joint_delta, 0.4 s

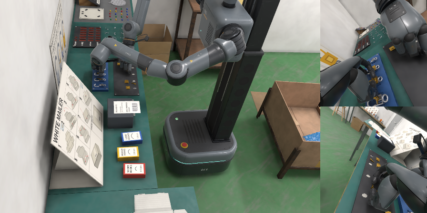R joints 110 45 -136 107 29 7 72, 516 3 7, 0 -1 -100, 31 95 -1, 5, tips 18 31 108, 25 61 109, 6 44 75, -13 40 67. L joints 62 32 -49 67 91 -67 -47, 667 40 20, 1 -2 -100, -15 99 -2, 0, tips 17 -36 107, 25 -58 109, 6 -45 64, -14 -43 56. Torso joints 547. Camera 687 1324 1040, -20 -69 -69, -98 17 11

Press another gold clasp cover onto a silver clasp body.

R499496498494502505501501t500500500i500500500m500500500r500500500 L494486497475498508481500t501494497i500505497m500500500r500501500
